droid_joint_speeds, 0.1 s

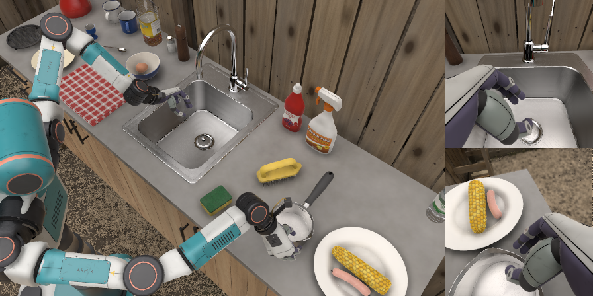R joints 84 13 -68 49 -141 80 -51, 790 -119 984, 50 38 -78, 20 -93 -32, 30, tips 15 25 122, 21 70 123, 4 70 123, -12 71 120, -28 72 108. L joints 5 116 -24 131 34 -49 151, 458 435 983, 51 -23 -83, -42 -91 0, 34, tips 15 -23 122, 23 -71 123, 6 -73 123, -9 -31 78, -18 -32 70. Torso joints 375. Camera 592 -570 2079, 0 59 -80, 100 -5 -4

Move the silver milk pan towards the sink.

[-0.12, -0.03, -0.08, -0.08, -0.04, -0.18, 0.06, 0.68, 0.000, 0.000, 0.000, 0.000, 0.000, 0.000, 0.000, 0.000, 0.000, 0.000, 0.000, 0.000, 0.000, 0.000, 0.000, -0.01, -0.02, -0.01, 0.00, -0.02, 0.00, 0.00, 0.64, 0.000, 0.000, 0.000, 0.000, 0.000, 0.000, 0.000, 0.000, 0.000, 0.000, 0.000, 0.000, 0.000, 0.000, 0.000, 0.006]
